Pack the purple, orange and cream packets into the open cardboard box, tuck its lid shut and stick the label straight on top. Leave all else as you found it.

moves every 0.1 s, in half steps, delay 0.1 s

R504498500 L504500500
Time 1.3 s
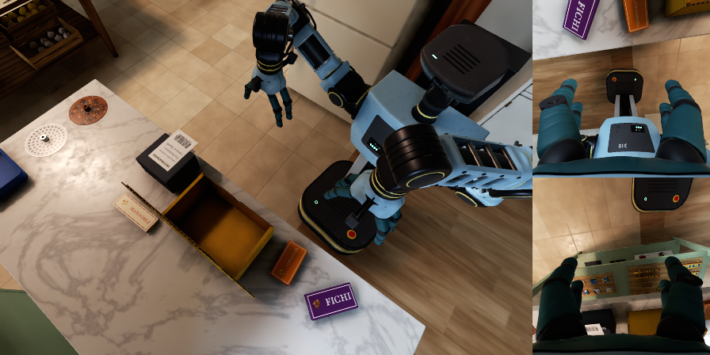C565 R505646375500600500569500427112t519434631i519566631m481566631r481434631e522627440 L550629293500600500431500573112t519566631i519434631m481434631r481566631e619607303

R504494500 L504494500
R502482500e500484498 L504484500e498486500
R502466500e500466498 L504466500e498468500
R502448500e500450498 L502448500e496454500
R504434500e500440496 L504434500e490450501
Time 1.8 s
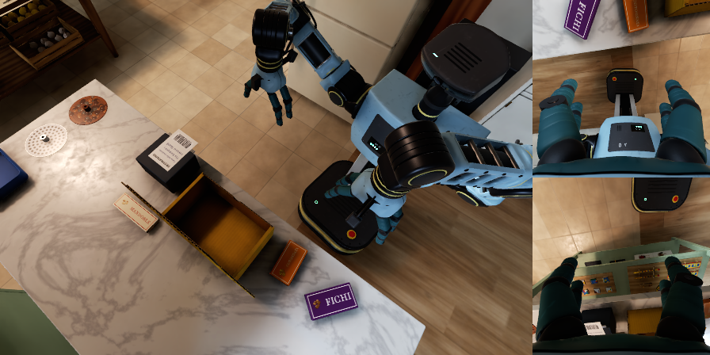C565 R505643375500600500569500427112t519434631i519566631m481566631r481434631e522625440 L550627293500600500431500573112t519566631i519434631m481434631r481566631e619605303

R504434500e500440496 L502436500e492448501
R504438498e500440496 L502438498e494446501
R502442498e500442498 L504442498e498444500
R502440498e500442498 L504440500e496446500
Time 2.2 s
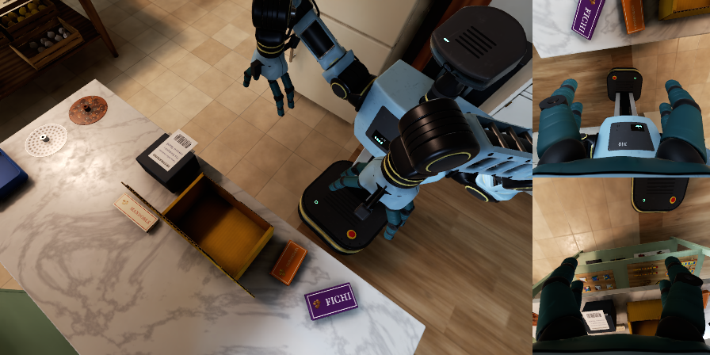C565 R505633375500600500569500427112t519434631i519566631m481566631r481434631e522615439 L550617293500600500431500573112t519566631i519434631m481434631r481566631e618596303

R504442500e500444498 L504442500e498446500
R504444500e500446500 L504446500e498446500
R504454500e498450502 L504454500e504444498
R502468500e498462504 L504468500e506452497
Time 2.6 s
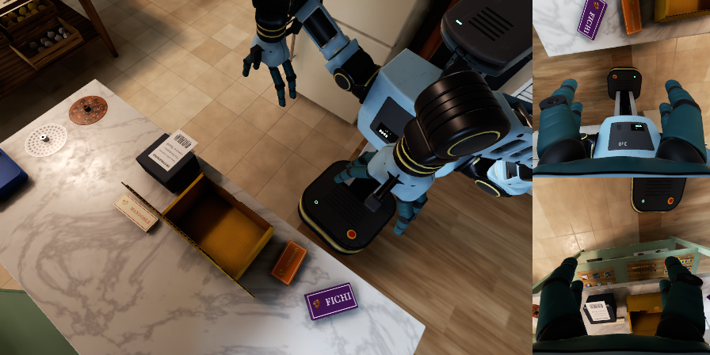C565 R505623375500600500569500427112t519434631i519566631m481566631r481434631e522604439 L550607293500600500431500573112t519566631i519434631m481434631r481566631e619585303

hold
hold
hold
hold
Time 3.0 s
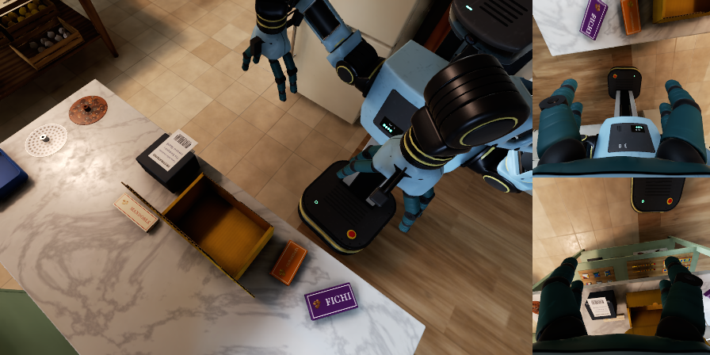C565 R505620375500600500569500427112t519434631i519566631m481566631r481434631e522601440 L550604293500600500431500573112t519566631i519434631m481434631r481566631e619581303

B501499500
L504500500 B504494502
B511486505
B520476508
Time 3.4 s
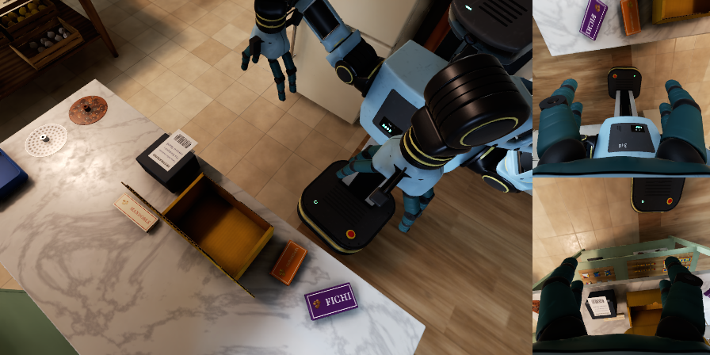C565 R503619374500600500569500428112t519434631i519566631m481566631r481434631e518601440 L549604293499600500431500572112t519566631i519434631m481434631r481566631e617581303

B527467511
B533460514
B537455516
B541451517
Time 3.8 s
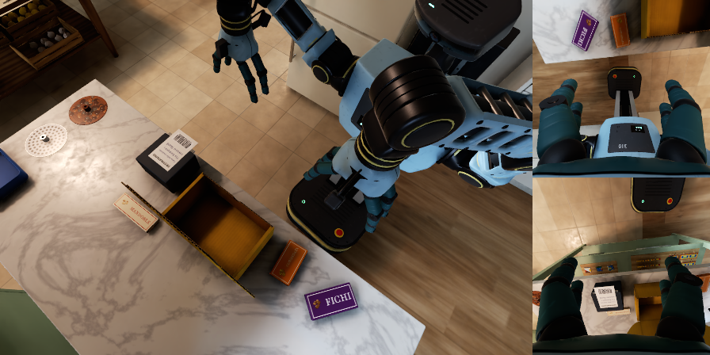C565 R484620373500600500572500430112t519434631i519566631m481566631r481434631e503601438 L533604292500600500428500570112t519566631i519434631m481434631r481566631e604581305

B542449518
B542449518
B540452517
B537456515
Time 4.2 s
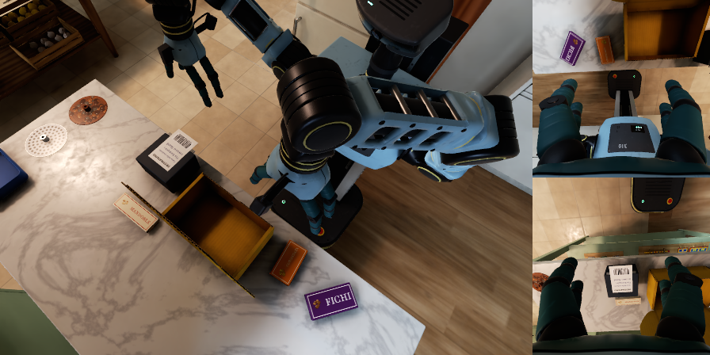C565 R454620368501600500575500434112t519434631i519566631m481566631r481434631e465601434 L507604291500600500424500566112t519566631i519434631m481434631r481566631e575581307

B531462513
B525469511
B518478508
B510487505
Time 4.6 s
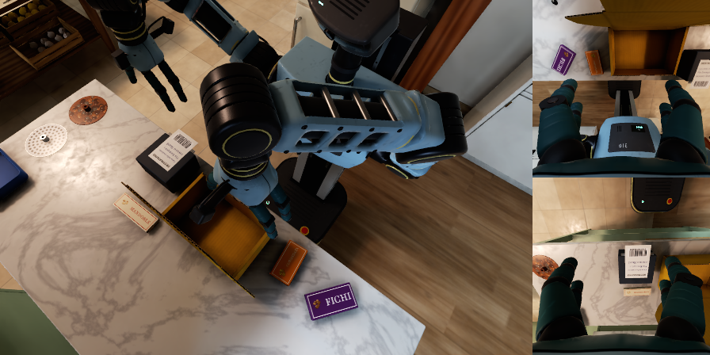C565 R437620364501600500578500437112t519434631i519566631m481566631r481434631e446601431 L492604289500600500422500563112t519566631i519434631m481434631r481566631e561580308

hold
hold
hold
hold
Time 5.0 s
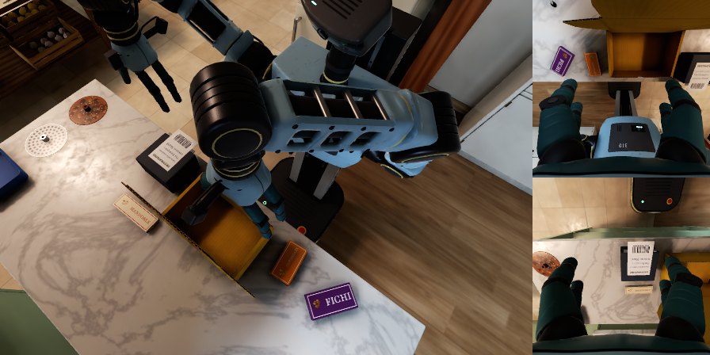C565 R436620364500600500578500437112t519434631i519566631m481566631r481434631e444601431 L492604289500600500422500563112t519566631i519434631m481434631r481566631e560580308

hold
hold
hold
hold
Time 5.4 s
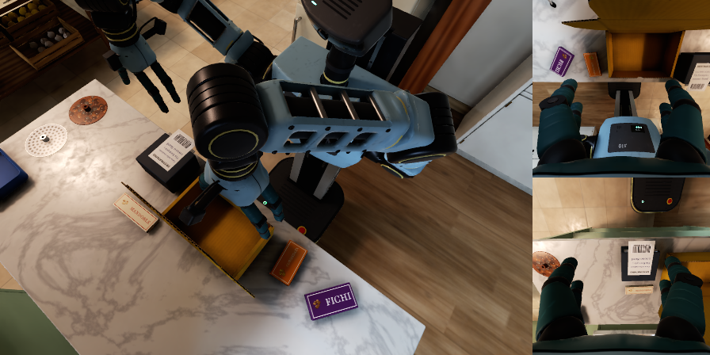C565 R435620364501600500578500437112t519434631i519566631m481566631r481434631e444601431 L491604289500600500422500563112t519566631i519434631m481434631r481566631e559581308

hold
hold
hold
R494508477498482498500t500511500i500490500m500490500r500510500e488504481 L520514482504508502500t500489500i500511500m500511500r500489500e529498473
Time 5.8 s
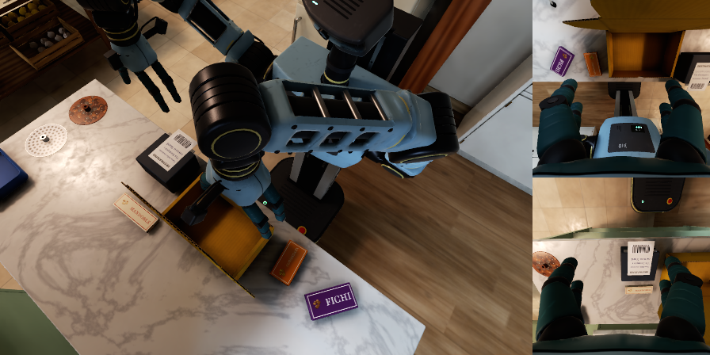C565 R436620364500600500578500437112t519434631i519566631m481566631r481434631e444601431 L492604289500600500422500563112t519566631i519434631m481434631r481566631e559581308

R485516452496462498500t500512500i500488500m500488500r500512500e478506459 L542532464508516505500t500488500i500512500m500512500r500488500e559502442
R471528418494438495500t500511500i500489500m500489500r500511500e473504437 L562548444511528507500t500489500i500511500m500511500r500489500e588508417
R461538393491420493500t500510499i500490499m500490499r500510499e474502423 L576560432513536509500t500489500i500511500m500511500r500489500e598518412
R453548382487410491500t500511500i500489500m500489500r500511500e477502413 L582566427513542509500t500493500i500507500m500507500r500493500e601524421
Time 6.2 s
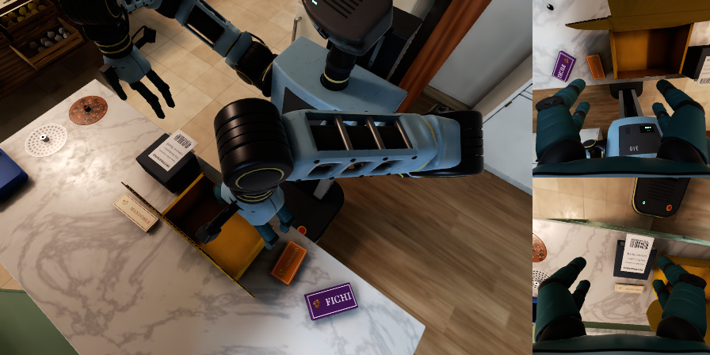C565 R432624353504600499592496462088t519448631i519553631m481553631r481447631e441601422 L499611281497600505431494572088t519552631i519447631m481447631r481553631e571581297

R447556381485404492500t500511500i500489500m500489500r500511500 L586572429509546509500t500497501i500506501m500506501r500494501
R442564385484402496500t500505500i500489500m500489500r500511500 L590578431505544507500t500497500i500503500m500503500r500497500
R442570387484402500500t500504500i500496500m500496500r500504500 L594582434500540504500t500497499i500503499m500503499r500497499e596552434
R442576387487402507500t500504500i500496500m500496500r500504500 L596588436494532501500t500498499
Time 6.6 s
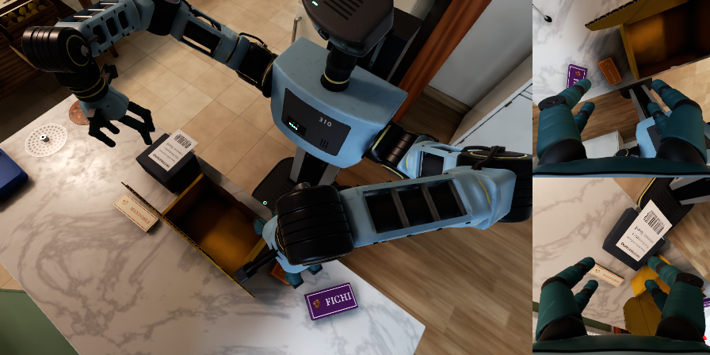C565 R424632336510599496599490509068t519458631i519542631m481542631r481458631e438602411 L511621271494599510449489585078t519547632i519453632m481453632r481547632e584585288

R444582389491402511500t500503500i500497500m500497500r500503500 L595590438492528499500t500499500i500502500m500502500r500498500
R451586396496404518500t500507499i500489499m500489499r500511499 L595592440490524497500t500492500i500512500m500512500r500488500e585564459
R458588407502410520500t500503500i500497500m500497500r500503500 L595594444489520495500t500499500i500501500m500501500r500499500e580568465
R472580428502428520500t500499500i500501500m500501500r500499500 L590596448489520495500
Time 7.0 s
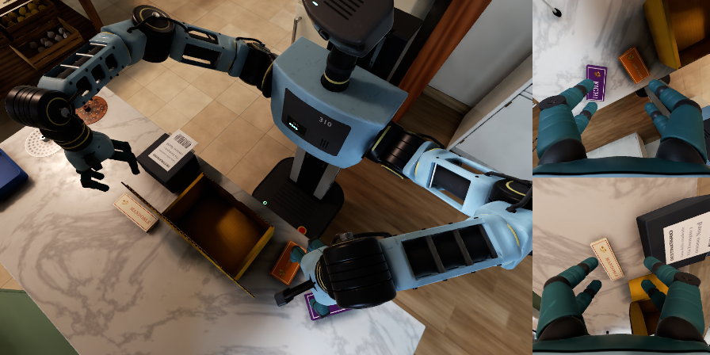C565 R414646319508600497580495560056t519464631i519535631m481536631r481464631e437606392 L527637260496600506463493593066t519542631i519459631m481459631r481541631e600594280

R485568452502448516500t500498500m500503500r500497500 L586598453489518493500e569576475
R494546477i500502500 L568588463492518495500
R497524492499486506500m500501500r500499500 L549574475494516495500
R498508500 L528546487496512498500
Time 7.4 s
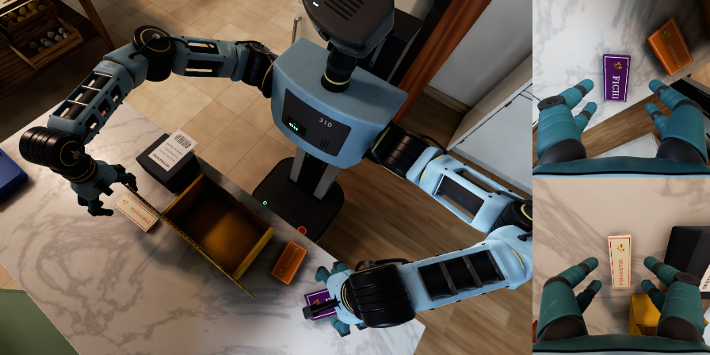C565 R411656311501600501560499580059t519462631i519538631m481538631r481462631e438611382 L540652252499600501473499596072t519544631i519456631m481456631r481544631e612607275

hold
L504506500
hold
hold
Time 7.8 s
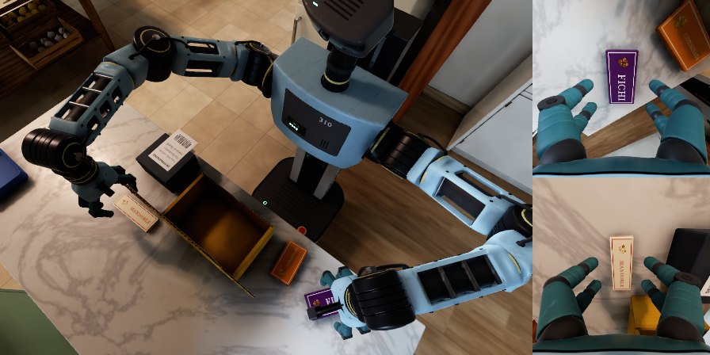C565 R411657310500600500559500581059t519462631i519538631m481538631r481462631e438611382 L542657251500600500477500597072t519544631i519456631m481456631r481544631e615611275

hold
hold
R502498504
L502498504
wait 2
R502498502 L502498502
hold
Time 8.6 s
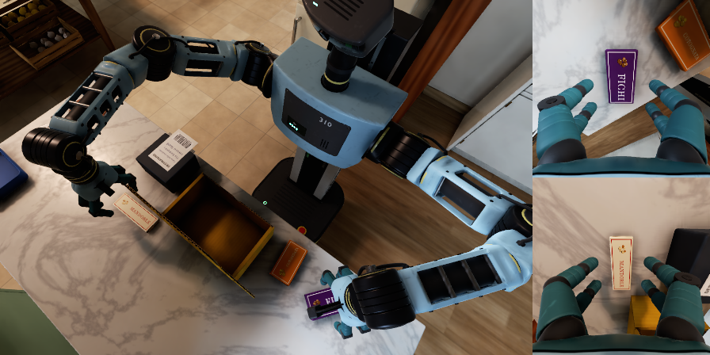C565 R411657311500600500559500581059t519462631i519538631m481538631r481462631e438611382 L542657251500600500477500597072t519544631i519456631m481456631r481544631e615611275

hold
L502520502
L502542502
L504562502e504534486
L504570502
L502562502
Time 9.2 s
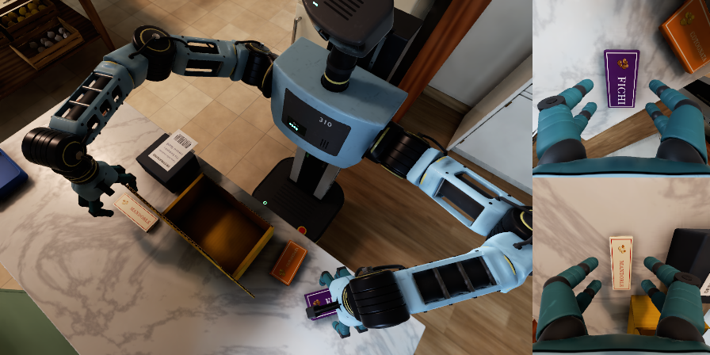C565 R411656311500600500559500581059t519462631i519538631m481538631r481462631e438611382 L543664251500600500477500597072t519544631i519456631m481456631r481544631e616615273

L502550504
L502538504
L502528502t500495500i500505500m500505500r500495500
L502520502
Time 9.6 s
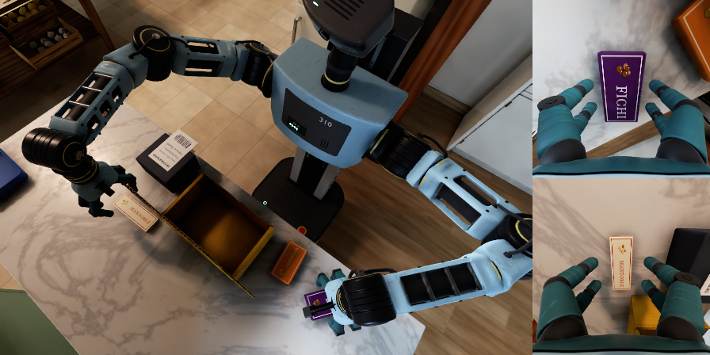C565 R411657311500600500559500581059t519462631i519538631m481538631r481462631e438611382 L543672251500600500477500597072t519544631i519456631m481456631r481544631e617618272

Lt500495500i500505500m500505500r500495500
L500504502t500495500i500505500m500505500r500495500
Lt500495500i500505500m500505500r500495500
Lt500495500i500505500m500505500r500495500
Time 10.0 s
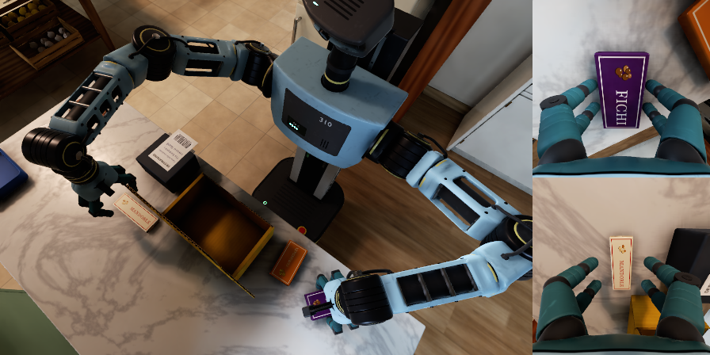C565 R411657311500600500559500581059t519462631i519538631m481538631r481462631e438611382 L543674251500600500477500597060t519537631i519462631m481462631r481538631e617618272

Lt500495500i500505500m500505500r500495500
Lt500501500i500501500m500501500r500495500
Lt500497500i500505500m500505500r500495500
Lt500491498i500514498m500513498r500487498
Lt500486497i500521496m500521496r500480496
Lt500486498i500521496m500521496r500479496
Lt500487498
L502486502i500521496
L502462502
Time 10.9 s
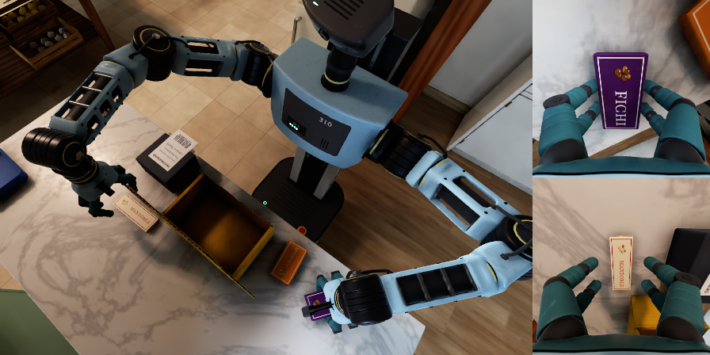C565 R411657311500600500559500581059t519462631i519538631m481538631r481462631e438611382 L543674251500600500477500597053t519534631i519465631m481465631r481534631e617618272

L493434507500504504500
L480408518499510508500
L460394534498514514500
L442394548498512522500
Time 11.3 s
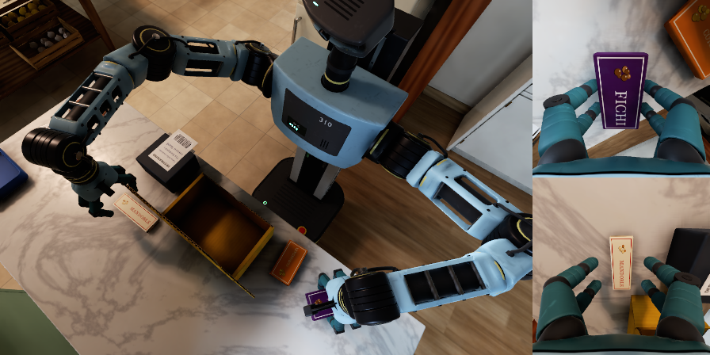C565 R411656311500600500559500581059t519462631i519538631m481538631r481462631e438611382 L541664252497600500480500598053t519534631i519465631m481465631r481534631e616615273

L425404560495512526500
L412418569493512527500
L401432576493514523500e449452504
L395444579492518519500e435448505
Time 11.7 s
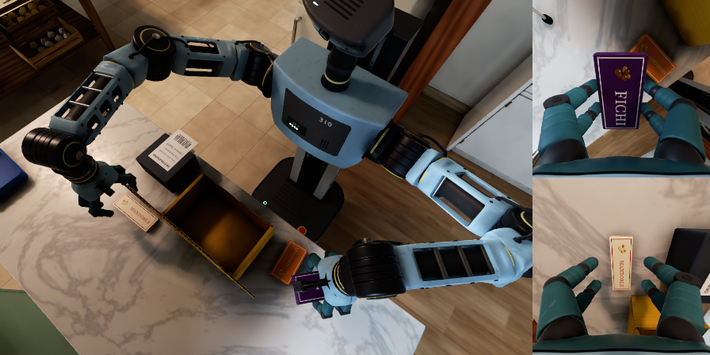C565 R411656311500600500559500581059t519462631i519538631m481538631r481462631e438611382 L528648262484599497487501599052t519534631i519465631m481465631r481534631e610609274

L389458580493524513500e417448505
L385468580491532507500e401452507
L387480576492540499500e388458510
L390488570495544493500e380466513
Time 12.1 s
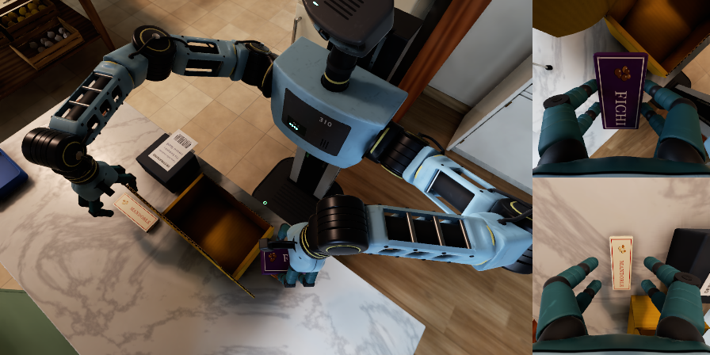C565 R411657311500600500559500581059t519462631i519538631m481538631r481462631e438611382 L512642273477597495498504600052t519534631i519465631m481465631r481534631e600602275

L398494563495546489500
L405498558495546487500
L412504553496546485500
L414508547498546484500
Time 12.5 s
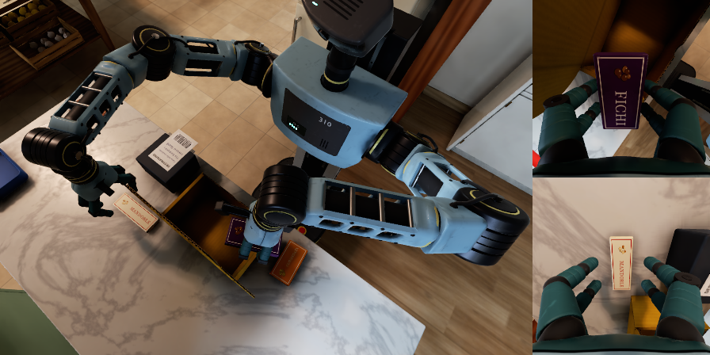C565 R411657311500600500559500581059t519462631i519538631m481538631r481462631e438611382 L495640283482598497523507597052t519534631i519465631m481465631r481534631e581597277

L419512543498546482500
L423516540500544482500
L432524535500540482500
R504498502 L445532528500534486500
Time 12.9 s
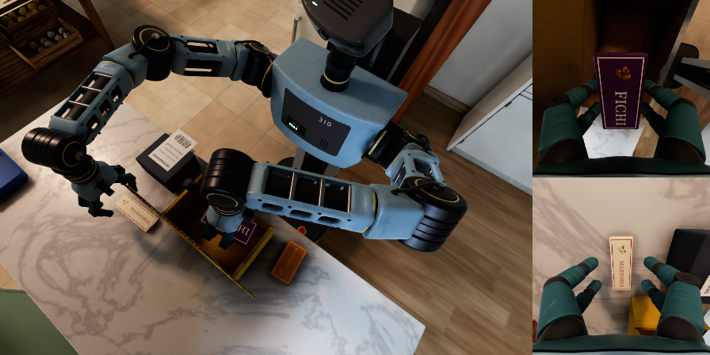C565 R411657311500600500559500581059t519462631i519538631m481538631r481462631e438611382 L480642291494600500550503586052t519534631i519465631m481465631r481534631e557599284

L462532520499526490500
L481522510
hold
hold
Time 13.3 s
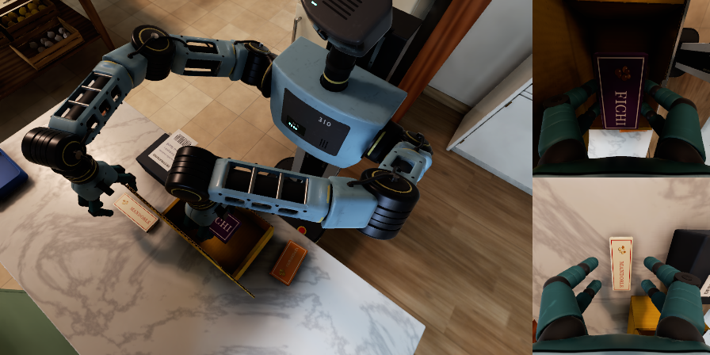C565 R411657311500600500559500581059t519462631i519538631m481538631r481462631e438611383 L474646294500600500561499579052t519534631i519465631m481465631r481534631e550602288

hold
hold
hold
hold
hold
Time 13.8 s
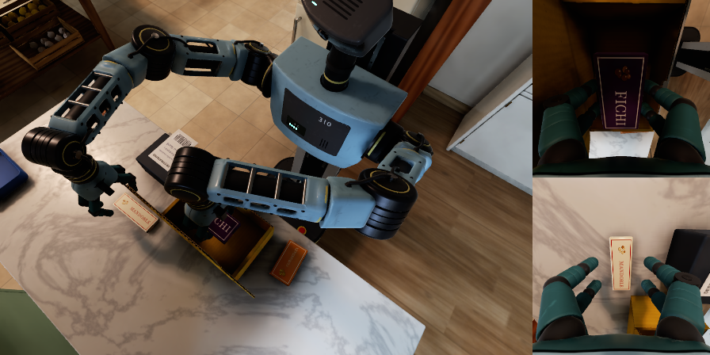C565 R411657311500600500559500581059t519462631i519538631m481538631r481462631e438611383 L473647294500600500562500578052t519534631i519465631m481465631r481534631e549602288

L506498499
hold
hold
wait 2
L504528502e500504496
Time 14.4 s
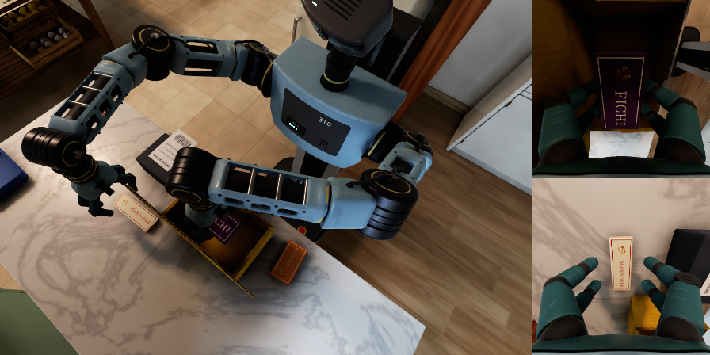C565 R411657311500600500559500581059t519462631i519538631m481538631r481462631e438611383 L474647294500600500562500578052t519534631i519465631m481465631r481534631e550602287

L504558502
L504590502
L504604500
L504600502
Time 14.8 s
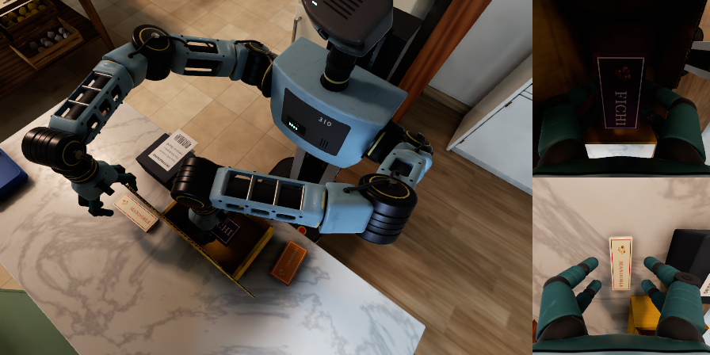C565 R411657311500600500559500581059t519462631i519538631m481538631r481462631e438611383 L474659294500600500562500579052t519534631i519465631m481465631r481534631e550606285

L504584502
L504562502
L504544500t500491499i500516497m500516497r500485497
L504526500t500497500i500506500m500505500r500495500
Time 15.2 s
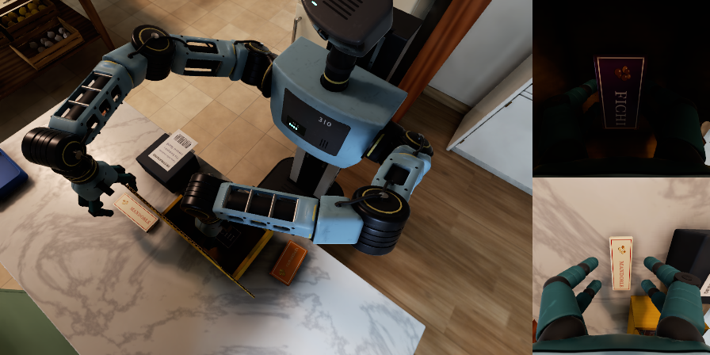C565 R411657311500600500559500581059t519462631i519538631m481538631r481462631e438611383 L474671294500600500562500578053t519534631i519465631m481465631r481534631e549610282

Lt500501500i500499500m500499500r500501500
L502504500t500503500i500497500m500497500r500503500
Lt500505500i500495500m500495500r500505500
Lt500508500i500492500m500492500r500508500
